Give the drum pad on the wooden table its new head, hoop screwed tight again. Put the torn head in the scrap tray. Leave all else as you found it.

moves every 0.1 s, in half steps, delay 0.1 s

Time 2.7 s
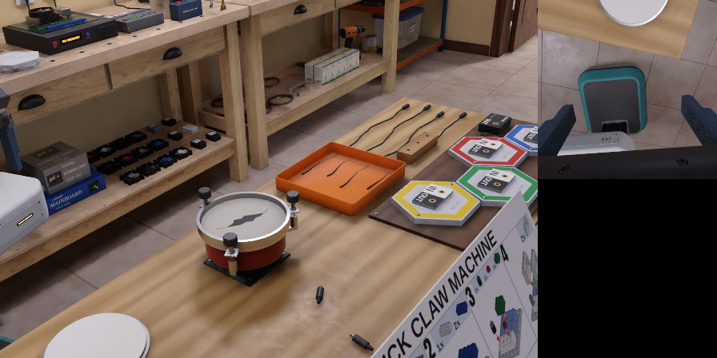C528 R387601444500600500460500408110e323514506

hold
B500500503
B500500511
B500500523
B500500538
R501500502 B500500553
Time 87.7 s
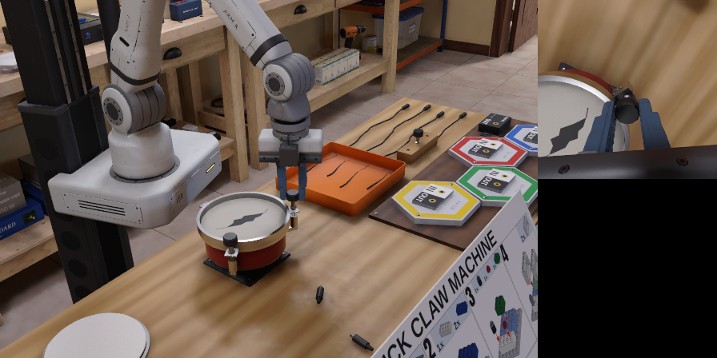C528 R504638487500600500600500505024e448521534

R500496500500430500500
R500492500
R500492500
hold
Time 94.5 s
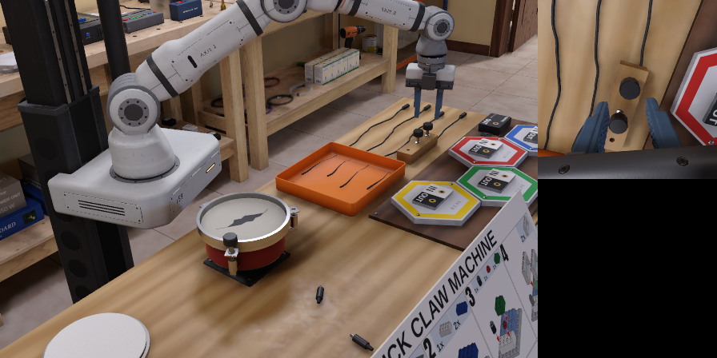C528 R590640589500600500591500460038e500557573

R445444434500540500503
R435472422498540501500
R429490415499542502500
R424498411501542502500
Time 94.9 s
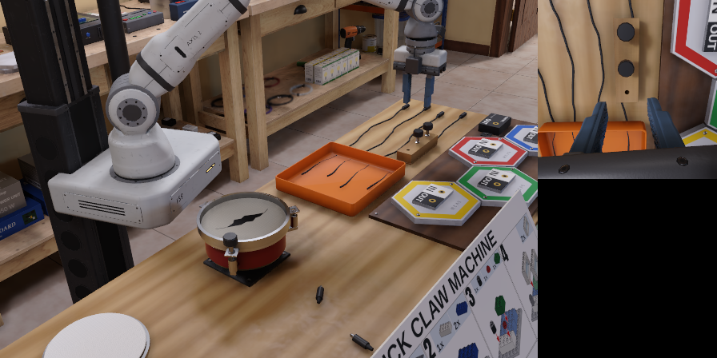C528 R579631575501600500576499435041e489543566

R424498411500540500500
R424498411500540500500
R426498412500540500500
R426500412499540502500
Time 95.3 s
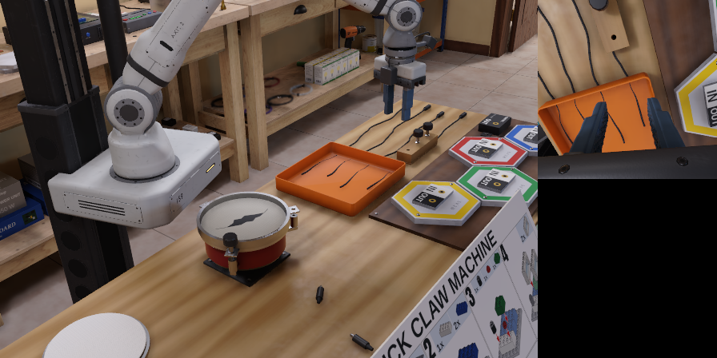C528 R563631557501600500554500416041e477532557

R426498410499540502500
R426498410498540501500
R426498410500540500500
R425500413500540500500
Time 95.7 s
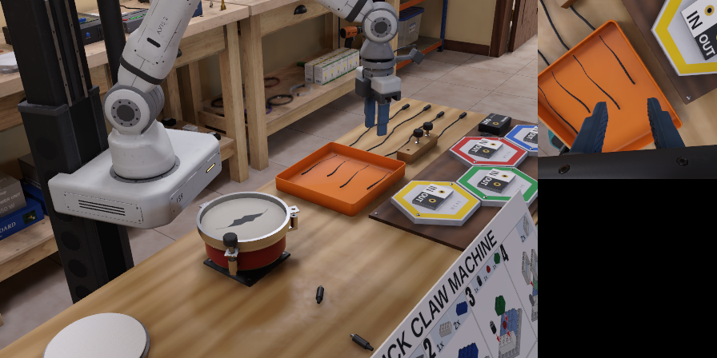C528 R548630538500600500528500404041e466526551

R426500412500540500500
R424498411499540502500
R426498410499540502500
R426500410498542501500
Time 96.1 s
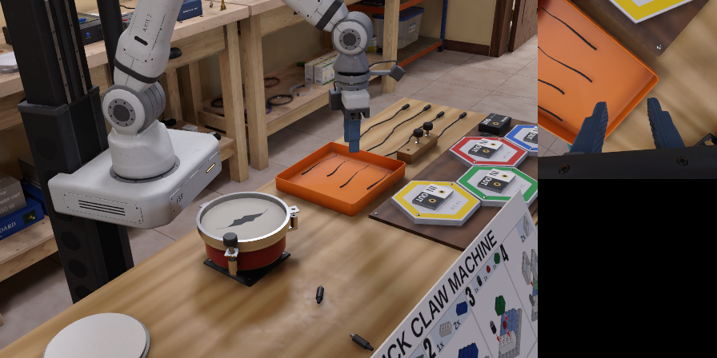C528 R532630520500600500499500400041e457522545

R426500412500542500500
R426498412500540500500
R426498410499540502500
R426498410499540502500
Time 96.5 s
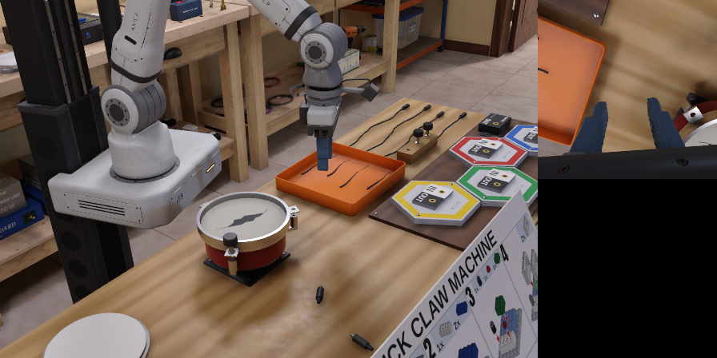C528 R517630502501600501470501405041e449520540

R424500411498540501500
R426500410500540500500
R426500410500540500500
R426500410498540501500
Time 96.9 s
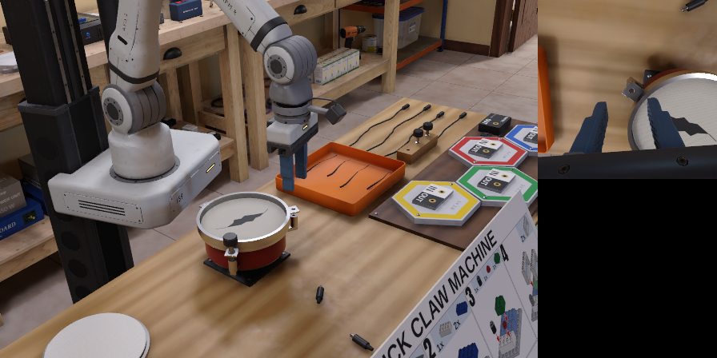C528 R501630483500600501444501417041e444520535

R426500410499540502500
R426498412499540502500
R428500412500540500500
R435498420498536501500
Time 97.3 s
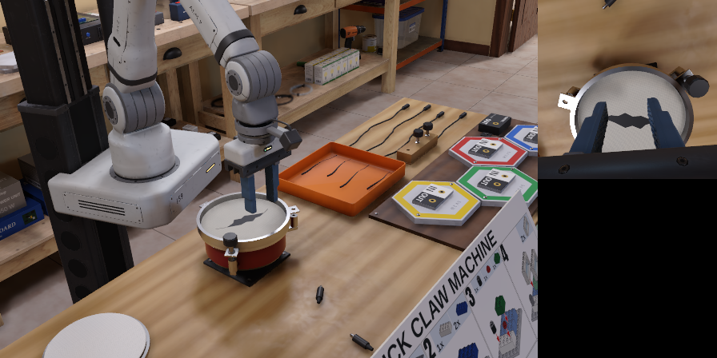C528 R486630465500600500423500437041e440521528

R445500436498530501500
R469500463498518501500
R488500487
hold
